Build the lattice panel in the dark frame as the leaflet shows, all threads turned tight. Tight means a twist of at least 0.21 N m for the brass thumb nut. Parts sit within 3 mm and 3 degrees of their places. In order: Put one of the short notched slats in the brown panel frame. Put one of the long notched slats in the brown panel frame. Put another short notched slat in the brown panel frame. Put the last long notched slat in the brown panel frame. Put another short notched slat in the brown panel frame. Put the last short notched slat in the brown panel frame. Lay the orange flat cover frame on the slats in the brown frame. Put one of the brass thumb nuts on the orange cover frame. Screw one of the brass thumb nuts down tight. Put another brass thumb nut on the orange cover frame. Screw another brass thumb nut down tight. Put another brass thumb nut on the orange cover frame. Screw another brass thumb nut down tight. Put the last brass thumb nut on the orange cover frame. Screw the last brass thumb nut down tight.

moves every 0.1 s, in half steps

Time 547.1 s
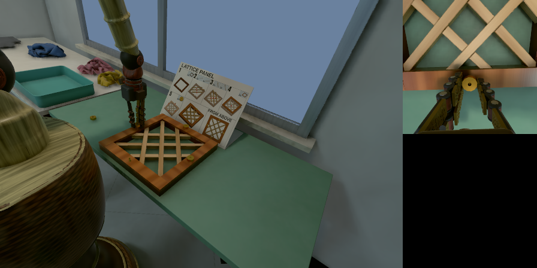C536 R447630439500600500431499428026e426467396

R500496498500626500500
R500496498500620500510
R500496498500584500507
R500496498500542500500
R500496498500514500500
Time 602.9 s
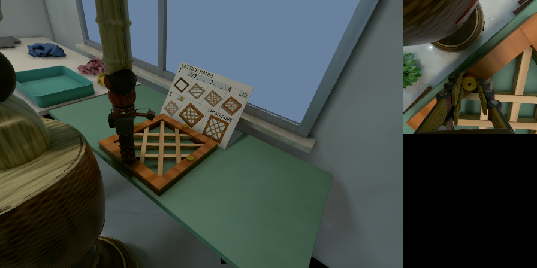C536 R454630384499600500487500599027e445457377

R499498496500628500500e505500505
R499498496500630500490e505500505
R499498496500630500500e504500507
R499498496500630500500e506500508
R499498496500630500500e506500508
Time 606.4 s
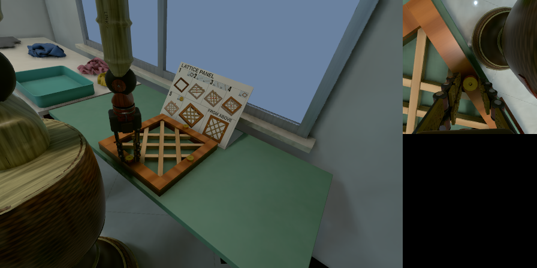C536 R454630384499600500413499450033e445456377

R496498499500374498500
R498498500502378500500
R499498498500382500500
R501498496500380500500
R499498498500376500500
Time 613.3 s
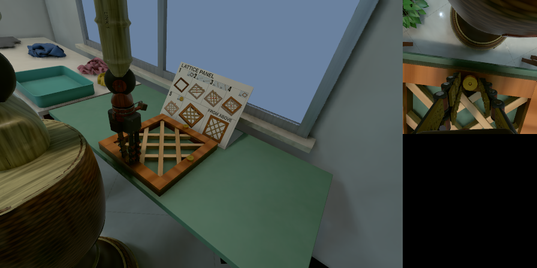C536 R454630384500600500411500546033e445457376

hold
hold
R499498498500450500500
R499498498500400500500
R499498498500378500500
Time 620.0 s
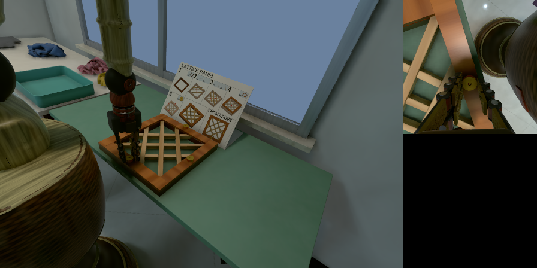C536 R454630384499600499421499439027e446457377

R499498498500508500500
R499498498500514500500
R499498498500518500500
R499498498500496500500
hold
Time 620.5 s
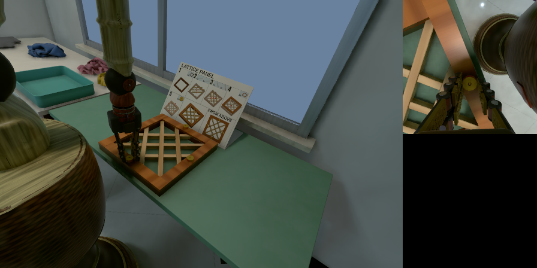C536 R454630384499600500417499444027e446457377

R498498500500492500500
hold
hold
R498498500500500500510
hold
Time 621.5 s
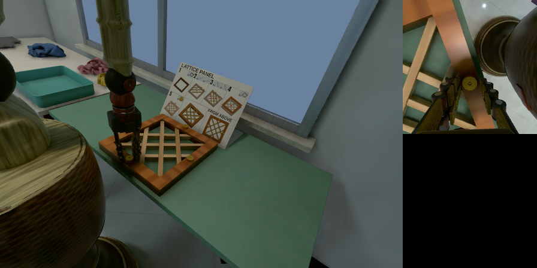C536 R454630384499600499419499442037e446457377

R500484498
R500474498
R502460500
R503448503e456462468
R504432507
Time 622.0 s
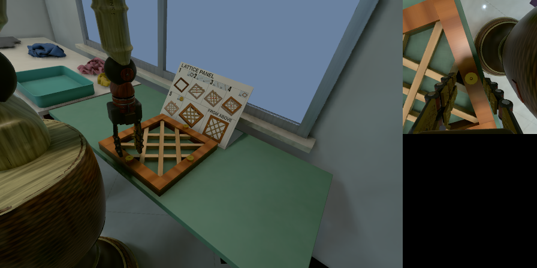C536 R454621384499600499419499442051e441450374

R509416513
R514406520
R517412523
R516428518
R513450514
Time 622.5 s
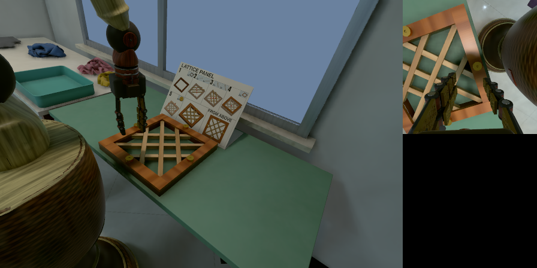C536 R458601389500600500419499442051e421440359

R509472506
R504488501
hold
hold
hold
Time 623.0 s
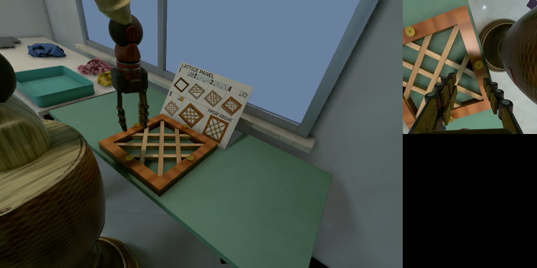C536 R459599390499600499419499442051e419439357

hold
hold
hold
hold
hold
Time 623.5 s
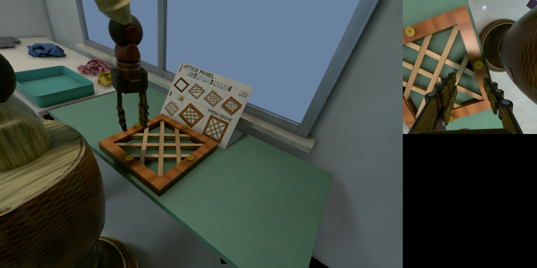C536 R458599390499600499419499442051e419439357

done
